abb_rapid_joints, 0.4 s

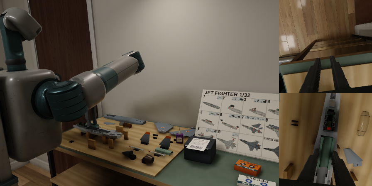R joints 102 -3 -104 95 -79 75 6, 495 140 897, 0 -2 -100, 100 0 0, 33. L joints 111 71 -119 117 -88 79 -47, 496 434 888, 0 0 -100, 100 0 0, 24. Torso joints 648. Base. Camera -350 -816 1315, 80 57 -20, 57 -82 -6
T_ROB_R: MoveAbsJ [102.0,-3.0,-104.4,95.3,-79.2,75.0,5.6], vmax, fine, tool0;
T_ROB_R: g_MoveTo 33.1;
T_ROB_L: MoveAbsJ [111.5,71.5,-118.6,116.9,-87.9,79.4,-46.7], vmax, fine, tool0;
T_ROB_L: g_MoveTo 24.4;
Set_torso [647.8];
Set_base [0.0,0.0,0.0];

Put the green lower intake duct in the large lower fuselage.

T_ROB_R: MoveAbsJ [100.8,-1.4,-104.4,97.2,-81.2,72.4,5.7], vmax, fine, tool0;
T_ROB_R: g_MoveTo 28.7;
Set_base [0.0,-0.1,0.0];
